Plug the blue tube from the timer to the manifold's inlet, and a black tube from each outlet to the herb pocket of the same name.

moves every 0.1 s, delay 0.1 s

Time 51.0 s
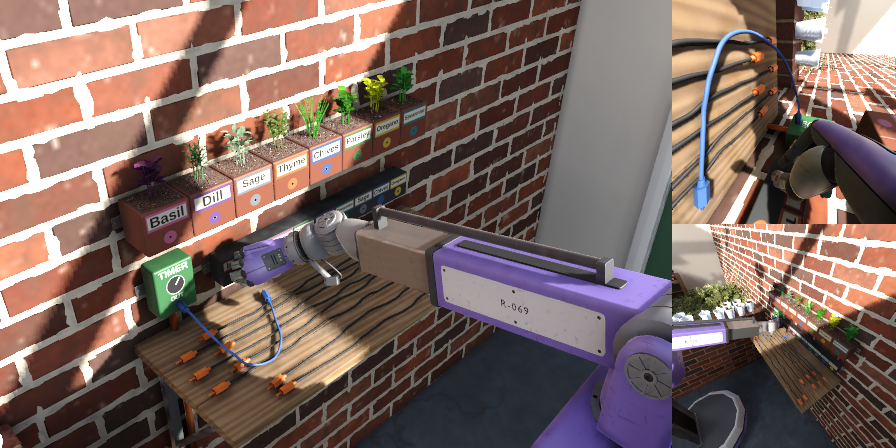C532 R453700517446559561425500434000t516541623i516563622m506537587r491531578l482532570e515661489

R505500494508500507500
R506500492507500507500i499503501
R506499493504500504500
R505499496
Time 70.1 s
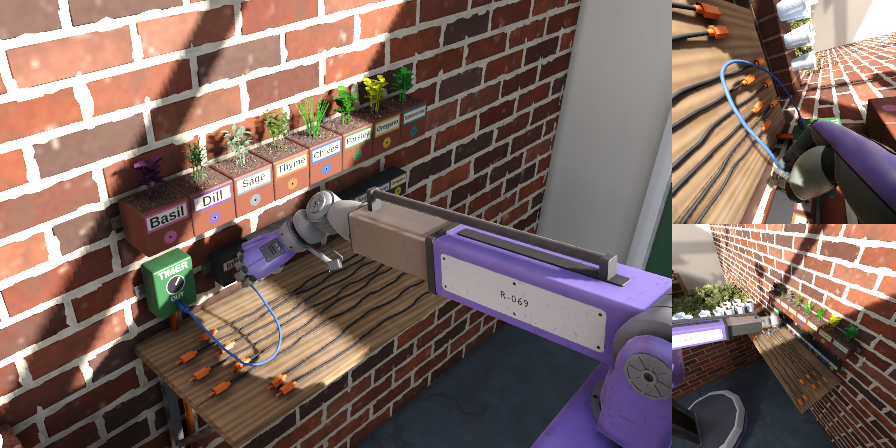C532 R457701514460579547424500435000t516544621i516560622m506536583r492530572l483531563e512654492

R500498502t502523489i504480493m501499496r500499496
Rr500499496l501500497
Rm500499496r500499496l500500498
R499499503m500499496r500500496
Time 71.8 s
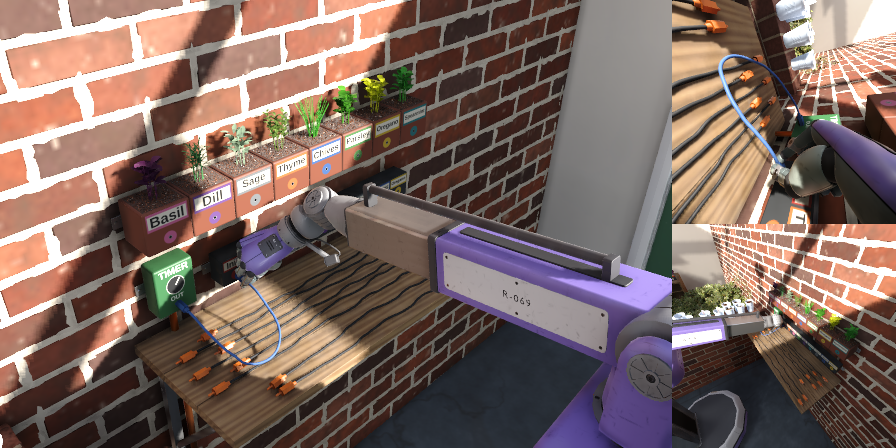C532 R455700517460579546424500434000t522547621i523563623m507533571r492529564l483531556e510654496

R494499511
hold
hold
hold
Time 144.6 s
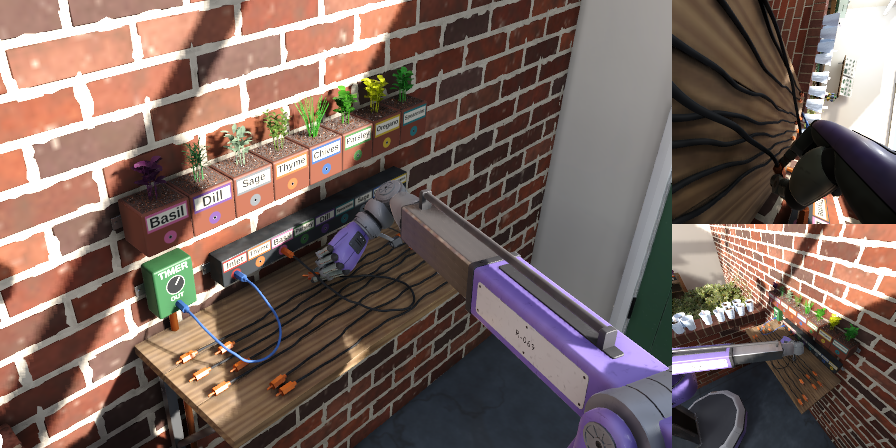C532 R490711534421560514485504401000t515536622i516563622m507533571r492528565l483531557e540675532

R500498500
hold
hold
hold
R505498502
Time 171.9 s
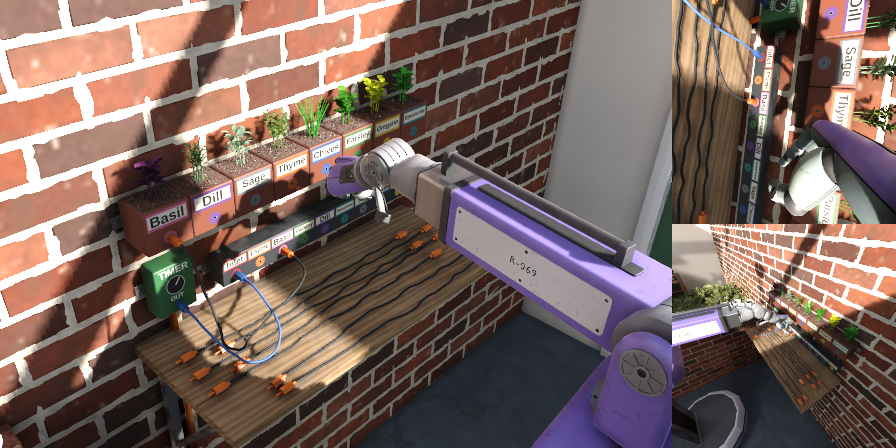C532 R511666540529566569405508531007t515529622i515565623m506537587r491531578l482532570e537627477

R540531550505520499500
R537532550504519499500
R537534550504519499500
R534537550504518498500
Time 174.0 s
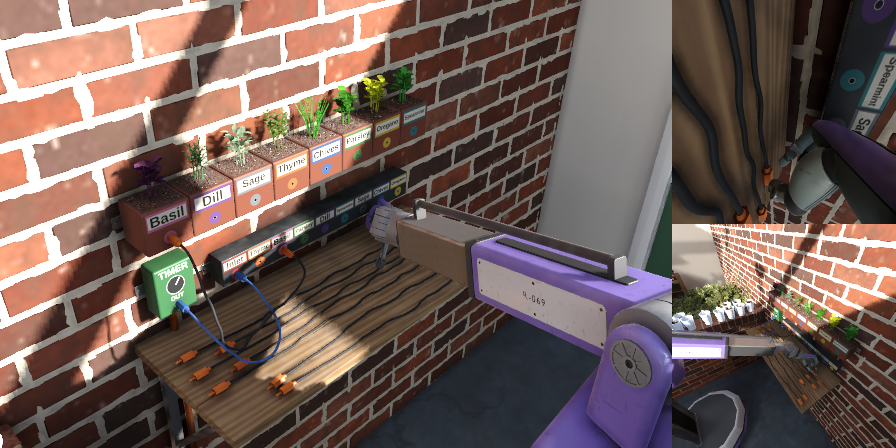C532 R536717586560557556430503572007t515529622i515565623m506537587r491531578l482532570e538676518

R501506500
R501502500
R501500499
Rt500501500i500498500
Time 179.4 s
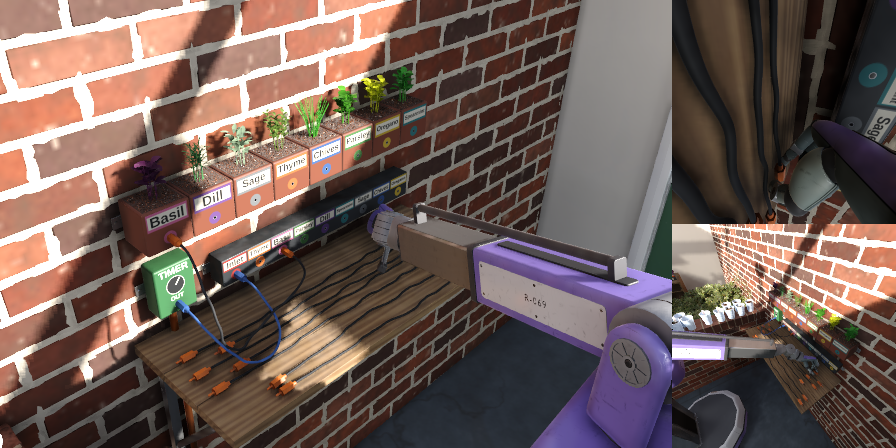C532 R537720588560557556430503571007t514529622i515566623m507536586r491531578l482532570e538679520

R501499500
hold
R500499499
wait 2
Ri500499500
Rt501504500i501496499
Rt501505500i501495499
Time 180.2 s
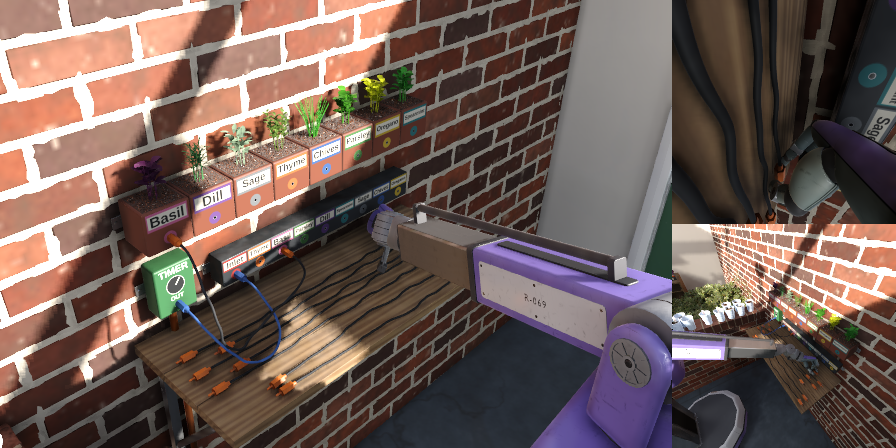C532 R537720588560557556430503572007t515529622i515565623m507536586r491531578l482532570e538679520

Ri500497499
Rt500504500i500502500
Rt500501500i499507501
Rt501505498i500501500m500500499r500500498l501500500
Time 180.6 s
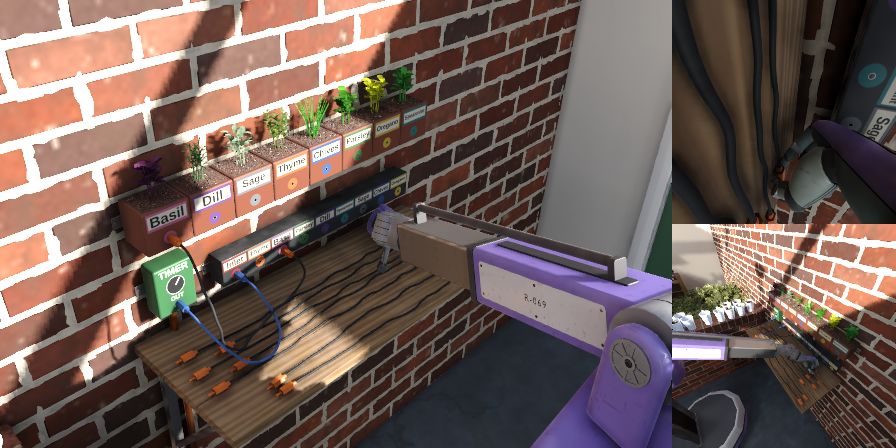C532 R537720588560557556430503572001t515533622i516563622m507536587r491531578l482532570e538679520

Rt501507497i501496499m500498496r500499496l501499496
Ri501494499
R501498499m500498496r500499496l502499496
R501495499m500498496r500499496l502500496
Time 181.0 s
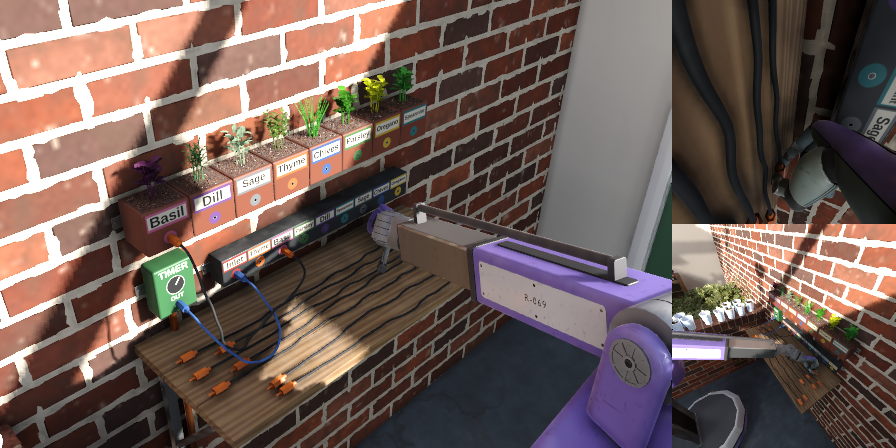C532 R537720588560557556430503571000t516537620i516565622m507535584r491531576l482531567e538679520

R501492500m500498496r500499496l501500496
R500489500m500499496r500499496l501499496
R500491500m500499496r500499496l500499496
R500494499m500499496r500499496l500500497
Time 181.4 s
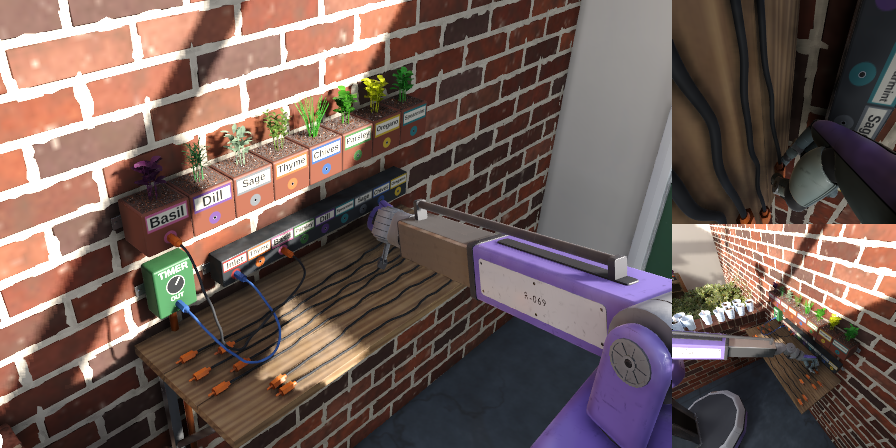C532 R537717588560557556430503572000t516537620i516564622m507533579r492529571l484531561e538677520

Rm500499496r500499496
R501499499m500500496r500499496l500501499
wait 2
R501498500t500503499m500500498r500501498
R502491501t501508497i501491498
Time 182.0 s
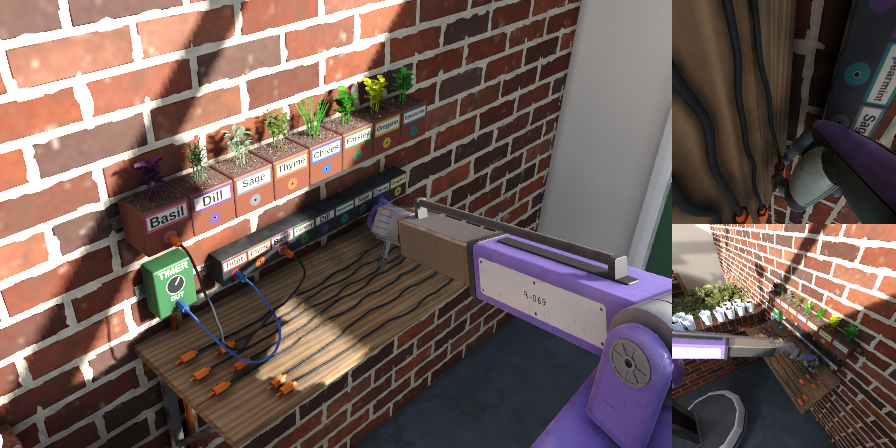C532 R537716587560557556430503572000t516537620i516564622m507532573r492528567l483531558e538676520

R506483504t501511496i502488497m500500498r500501498l501500500
R516473512500498500500i502488497m500500498r500500497
R526467520500496500500t501511496l501500499
R537464529500494500500r500500497
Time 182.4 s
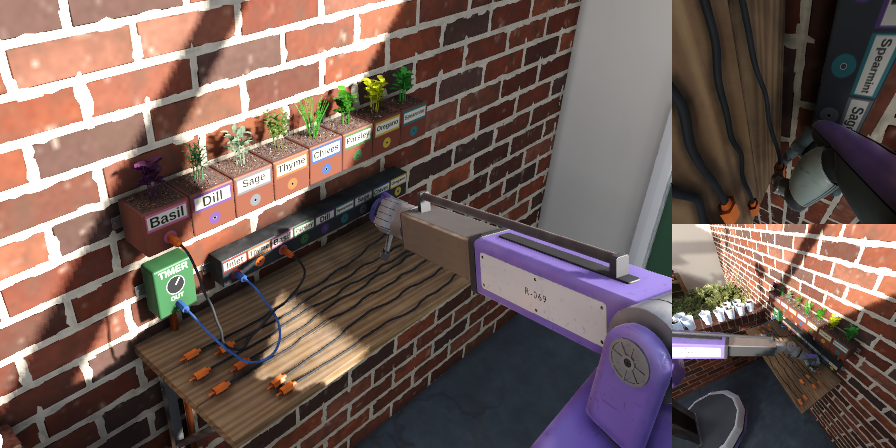C532 R539711589560557556430504571000t516537620i516563622m507532571r492529566l483531558e541671521

R544464536501493501500t502514494i502485496m500500499
R548466540500492501500t502518492i503481494
R549468541500491501500t502521490i503478493
R548469542500491500500t503523488i504475491l500500501
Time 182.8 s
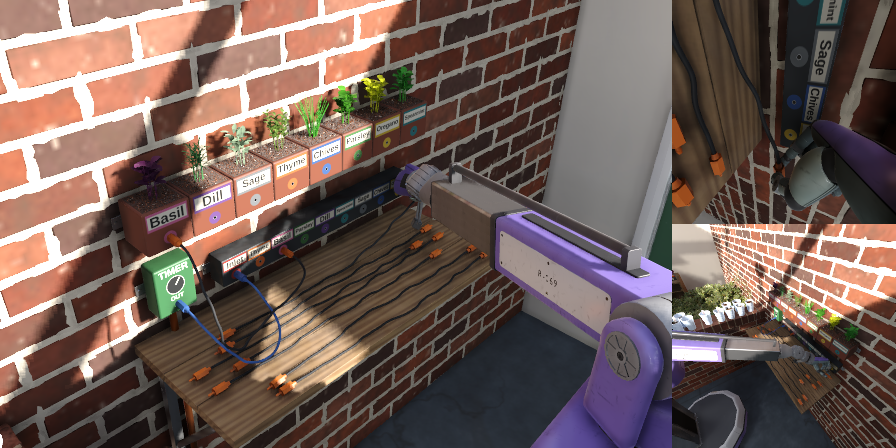C532 R555698602554558561424503565000t516538620i516562622m507532570r492529564l483531556e557660532

R548471542500491500500t503526486i504472489
R547470542500491500500t503527485i505470488
R547469542500490500500t503528485i506470487
R546466541500488501500i505469487
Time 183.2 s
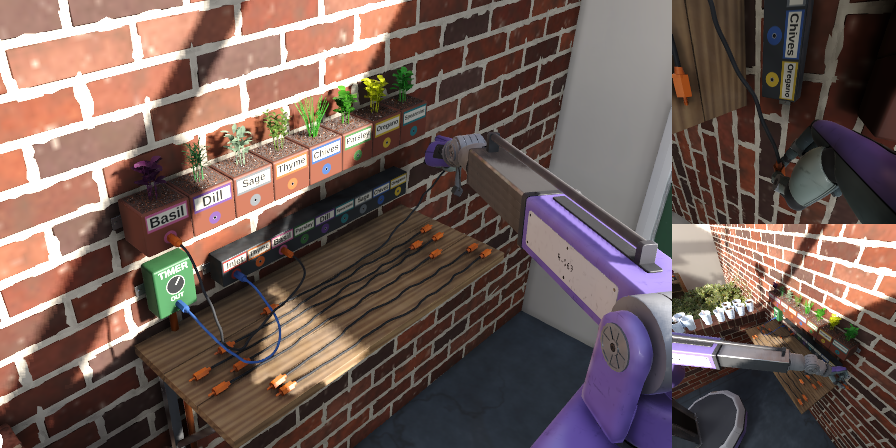C532 R573687619546559566417503555000t516539620i516562622m507532570r492529564l483531557e578650548

R545464538499487501500
R538462528499485501500
R527460515499483500500
R508461492499482500500
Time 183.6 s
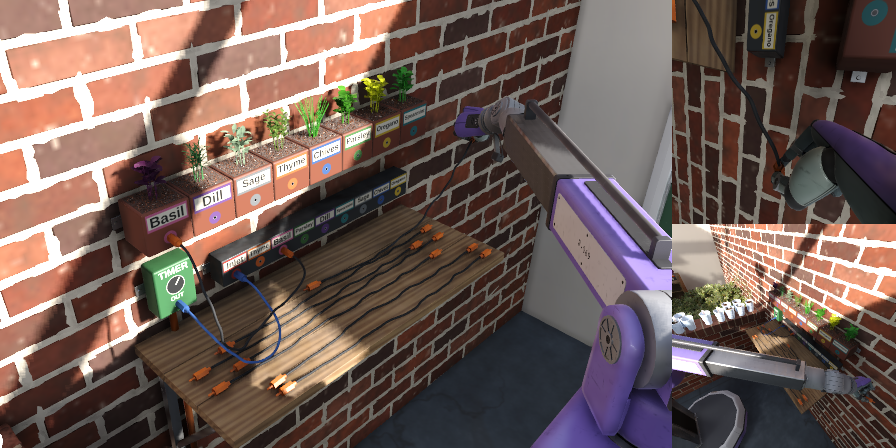C532 R589674634534560572409503541000t516539620i517561622m507532570r492529564l483531557e599638563

R491465473499482500500
R475471457499484500500
R466478449498486500500
R460483445498488500500
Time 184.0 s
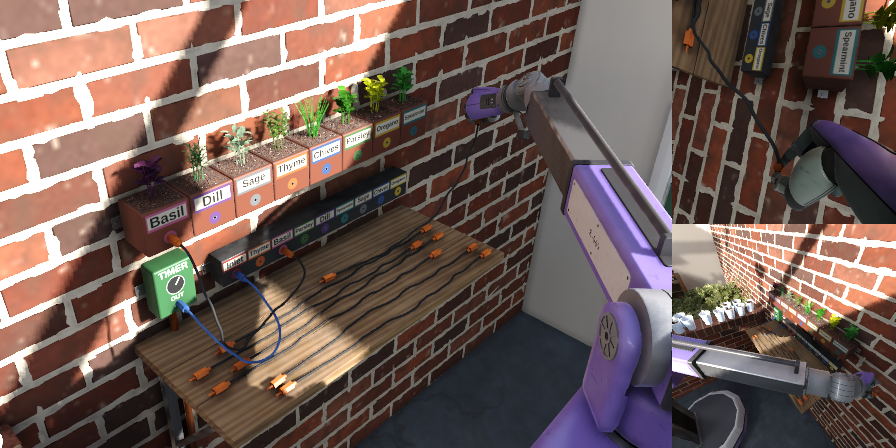C532 R588661627517561577402504518000t516539620i517561622m507532570r492529564l483531557e606627560

R457488443498490501500
R456491443498491501500
R456493444498491500500
R456494444498491500500
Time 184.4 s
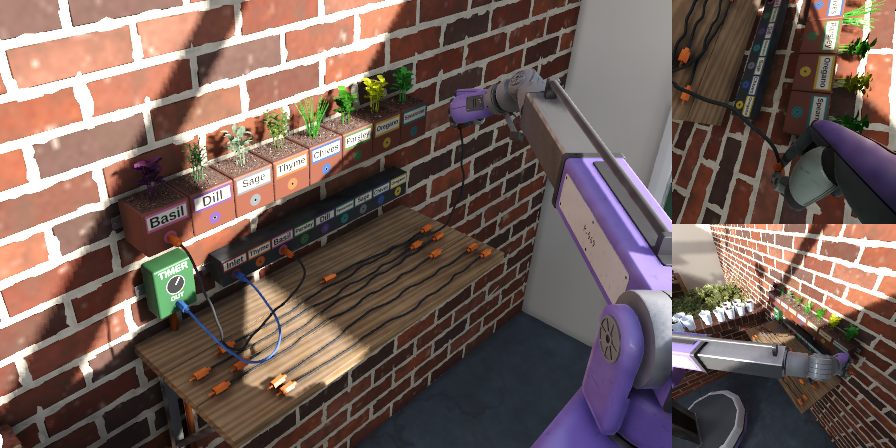C532 R572655606505563578400503504000t516539620i517561622m507532570r492529564l483531557e597622543

R456496445498492500500
R455499445498492500500
R456501446499492500500
R455503446499491500500
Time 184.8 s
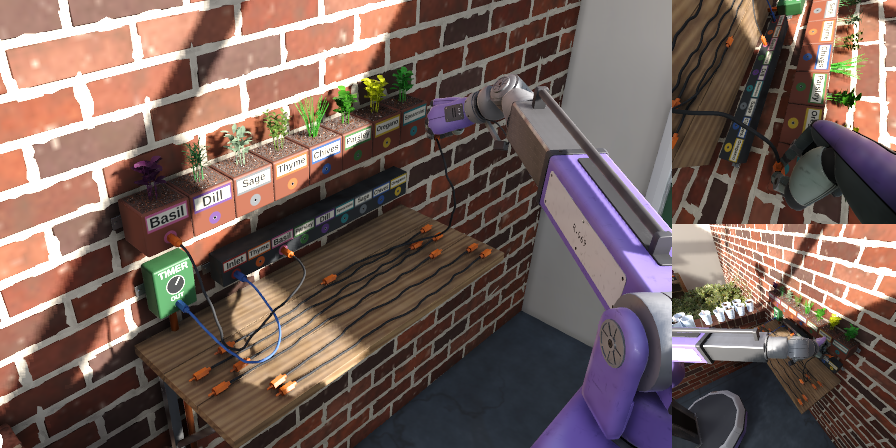C532 R555654586497564577400504493000t516539620i517561622m507532570r492529564l483531557e586620527

R455504447498491500500
R455507448498491500500
R455510448498490500500
R456513450498490500500
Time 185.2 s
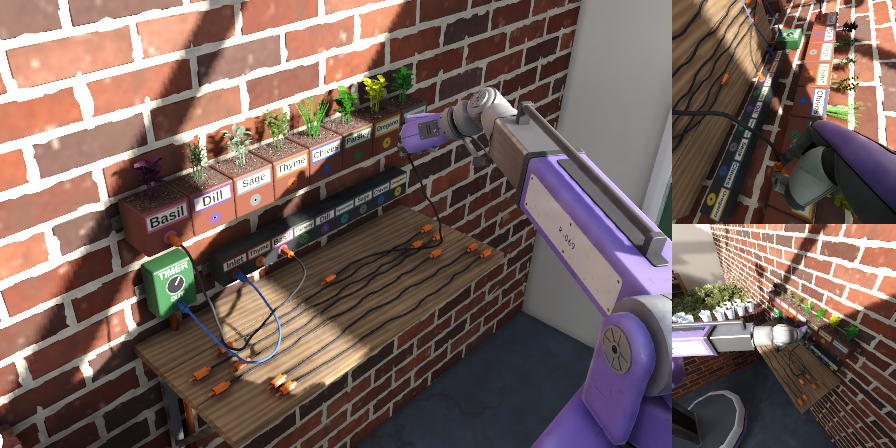C532 R537656565488565575402504482000t516539620i517561622m507532570r492529564l483531557e574621511

R455516451498489500500
R455521453498489501500
R455525455498489501500
R455529459498489500500
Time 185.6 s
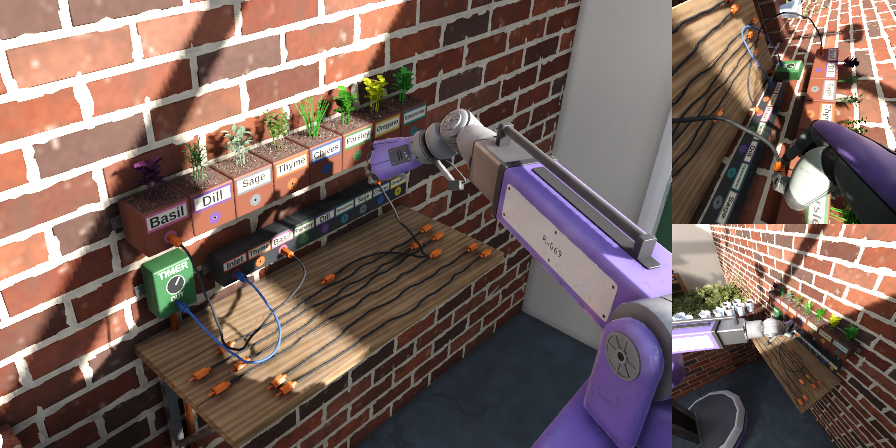C532 R519662546478567572405503468000t516539620i517561622m507532570r492529564l483531557e563626498

R455532462498488500500
R455536466497488500500
R455540469497487500500
R455543473498487500500
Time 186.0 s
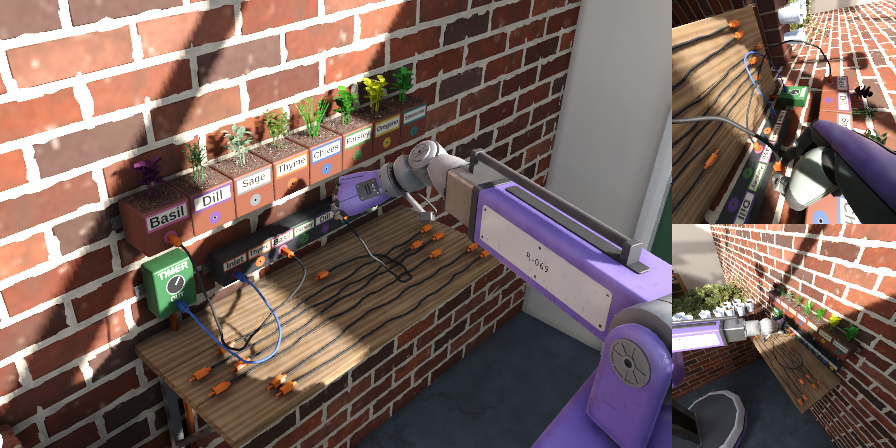C532 R501674531468568566411503455000t516539620i517561622m507532570r492529564l483531557e551635491

R455544477498488500500
R454543484498489500500
R455539491498490500500
R461529500498492500500t505528485
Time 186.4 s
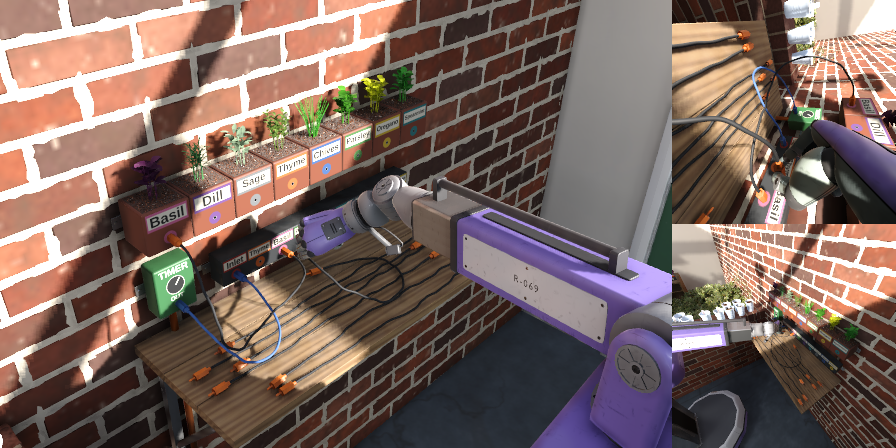C532 R482691522459570559419502441000t516539620i517561622m507532570r492529564l483531557e537649490

R469519506499494501500
R479509510499497501500
R485503511t504525487i504473489
R492500507t503517492i502481494m500500499r500500498l501500500
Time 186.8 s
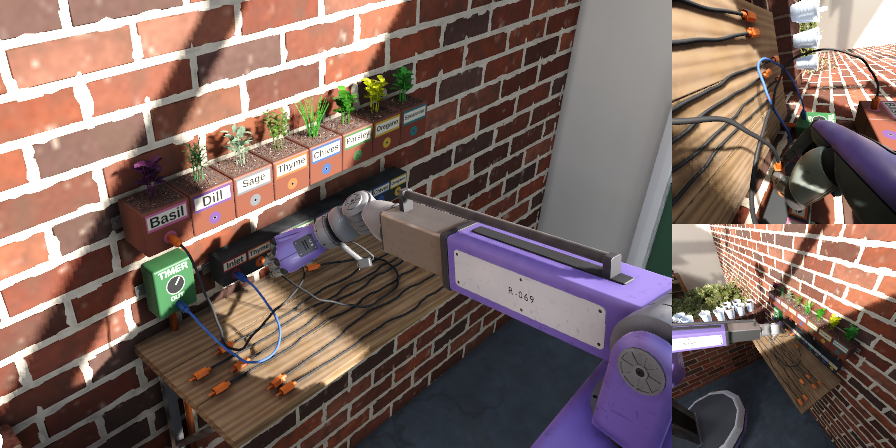C532 R469700523454570554424501434000t516539620i517561622m507532570r492529564l483531557e526657496

R497499503t502510496i501489497
hold
hold
hold
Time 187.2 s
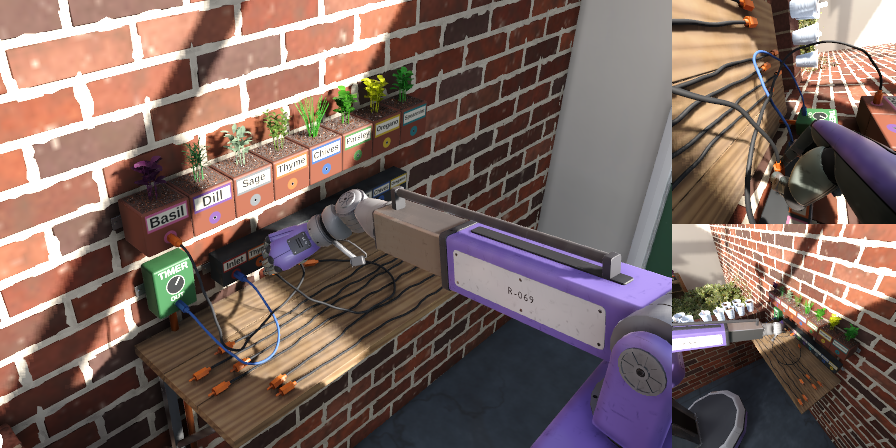C532 R467701525454571554424500434000t517538621i516562622m507532569r493529564l483531556e523657498

Rt501513496i502488497
hold
hold
hold
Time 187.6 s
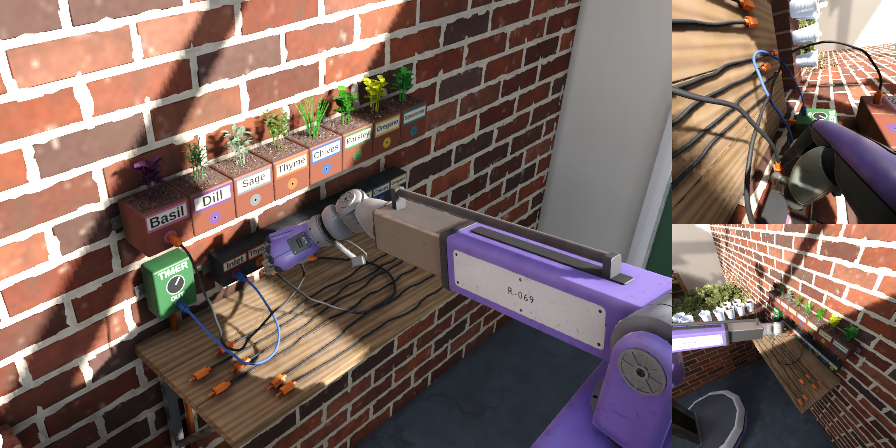C532 R467700525454571554424500434000t517538621i516562622m507532569r493529564l483531556e524657498

Rt500512495i502486496
hold
hold
hold
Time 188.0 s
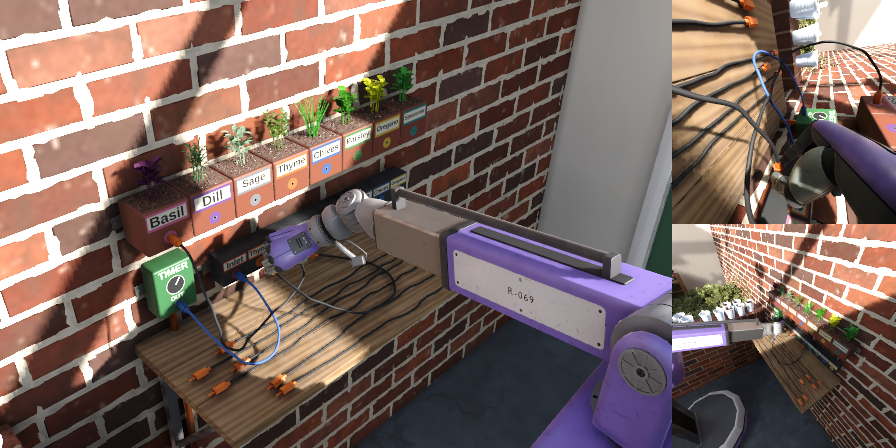C532 R467700525454571554424500435000t517538621i516562622m507532569r493529564l483531556e524657498

hold
hold
hold
hold
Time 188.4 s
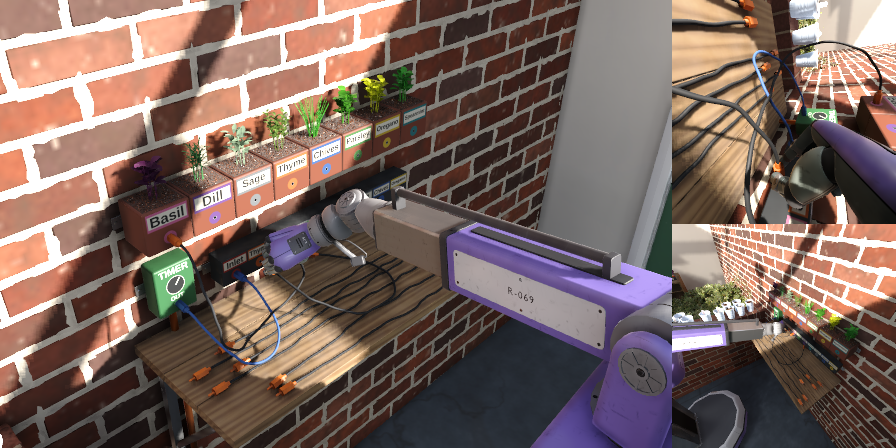C532 R467700525454571554424500435000t517538621i516562622m507532569r493529564l483531556e524657498

hold
hold
hold
hold
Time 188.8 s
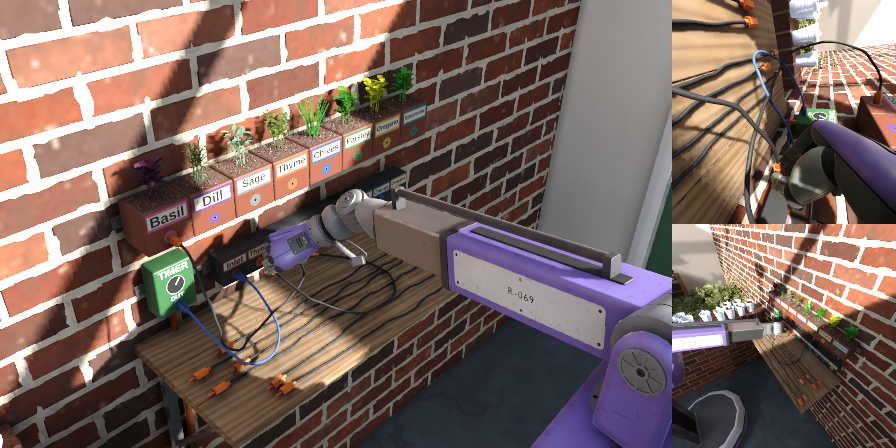C532 R467700525454571554424500435000t517538621i516562622m507532569r493529564l483531556e524657498

hold
hold
hold
hold
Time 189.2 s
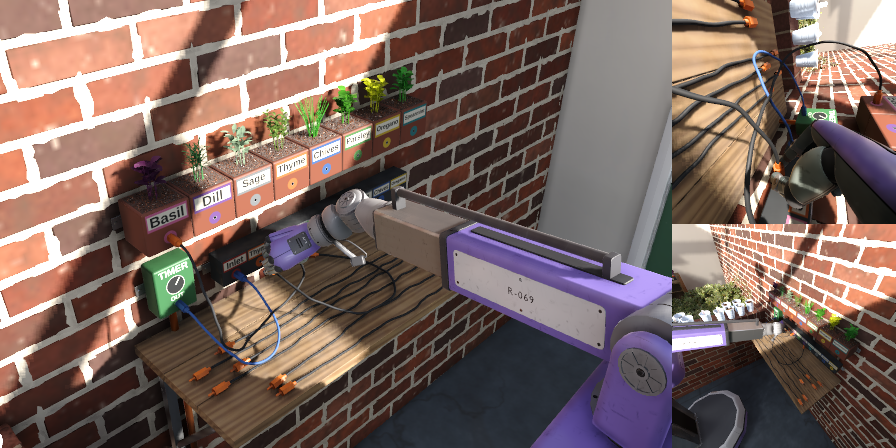C532 R467700525454571554424500435000t517538621i516562622m507532569r493529564l483531556e524657498

Rt499513494
hold
hold
hold
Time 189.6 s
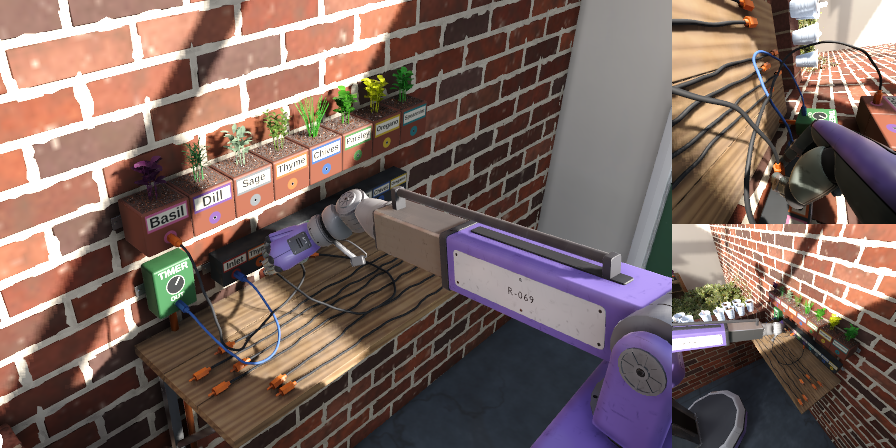C532 R467700525454571554424500435000t516538621i516562622m507532569r493529564l483531556e524657498

hold
hold
R501497500
R500496501501499500500t502514495
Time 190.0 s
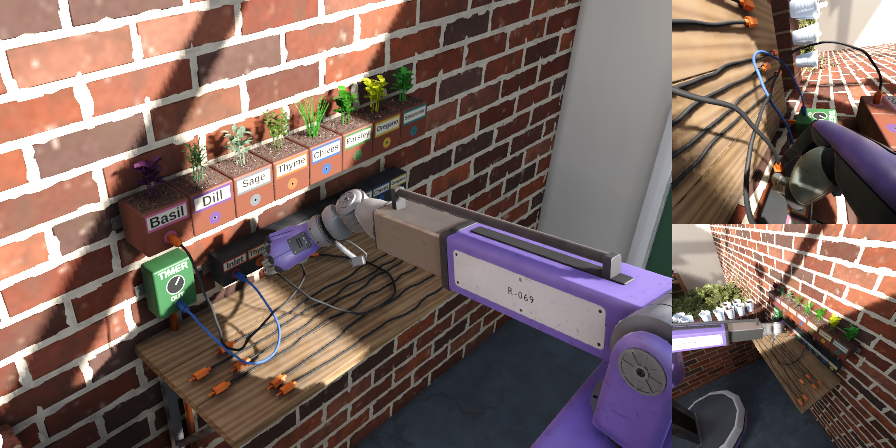C532 R467700525454571554424500435000t515538621i516562622m507532569r493529564l483531556e524657498

R499497503
R497498504
R497499504
R497499504
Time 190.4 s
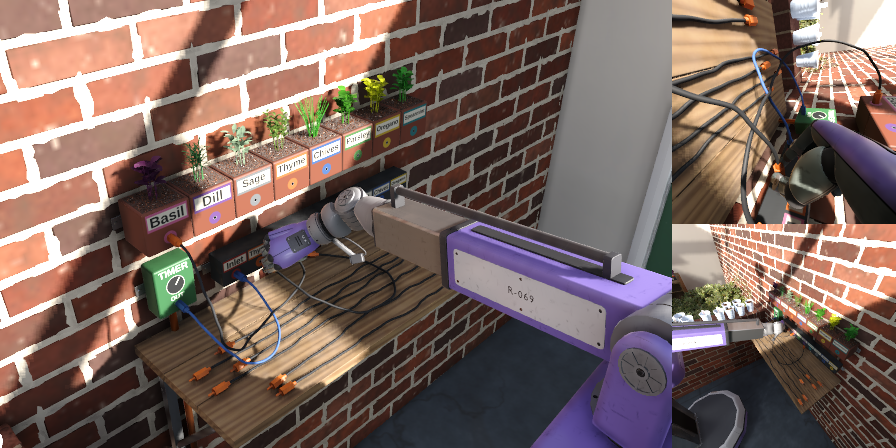C532 R466700526453570554425501434000t516538621i516562622m507532569r493529564l483531556e523657499

R498500504
R498500504
Rt501515493i502485496
R499500503t501519491i502481494
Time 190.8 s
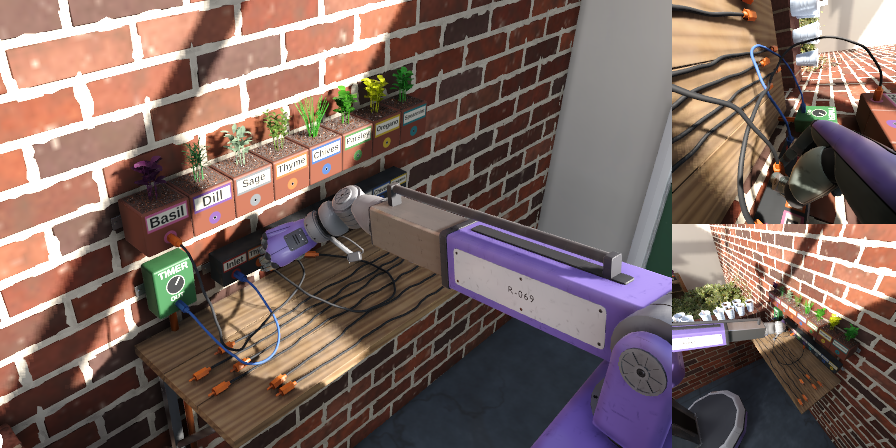C532 R465700527453570554425501434000t517538621i517562622m507532569r493529564l483531556e522657501

Rt501522489i503478492
Rt502524488i504473490
Rt502526485i505470488
Rt503529483i506467486
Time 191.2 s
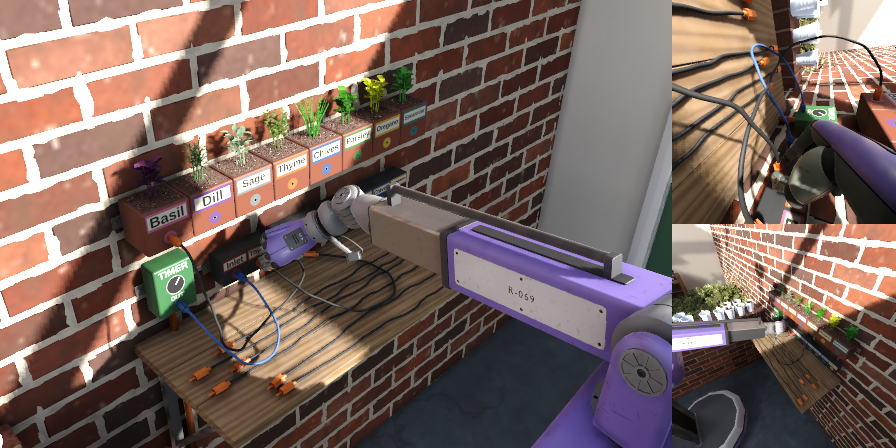C532 R465700528453570554425501434000t517539621i516562622m507532569r493529564l483531556e522657501

hold
hold
hold
R500500504500498501500t503527485i506469487
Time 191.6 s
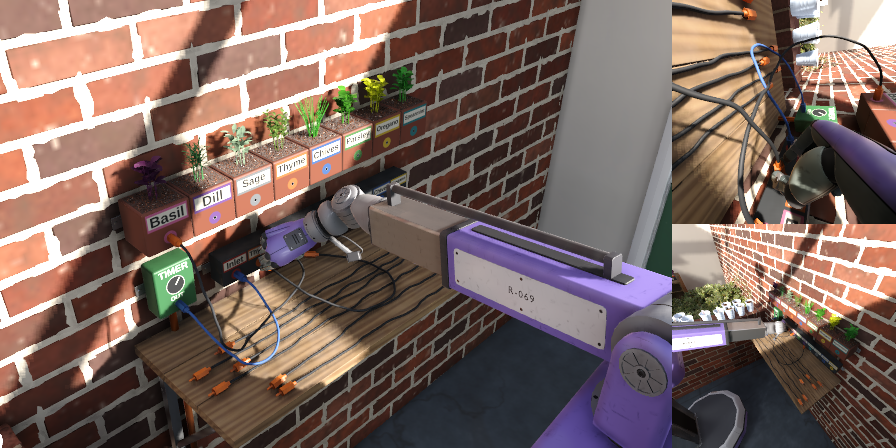C532 R465700528453570554425501434000t517540621i516562622m507532569r493529564l483531556e521657501

R500500506500495501500t502526486i505470488
R499501508500493500500
R499501508500492500500t502525487i505471489
R498501507500492500500
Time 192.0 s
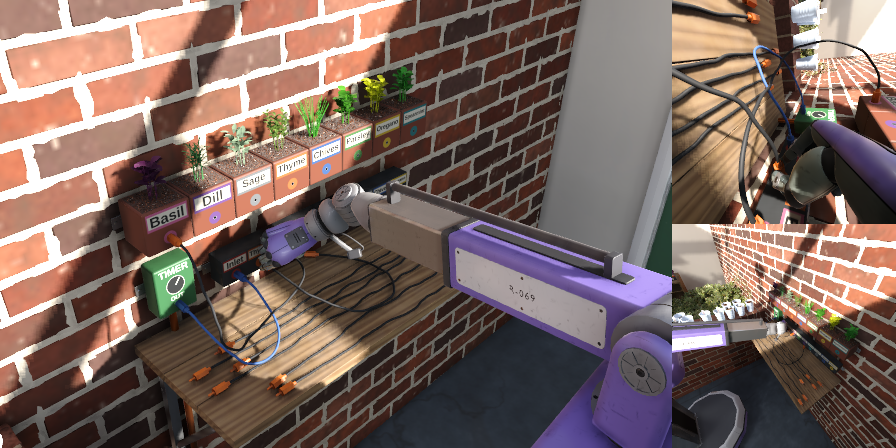C532 R465700528450570552428500430000t517540621i516562622m507532569r493529564l483531556e522657504

R497501507500493500500t501524488
hold
Rt500523488i504472489
hold
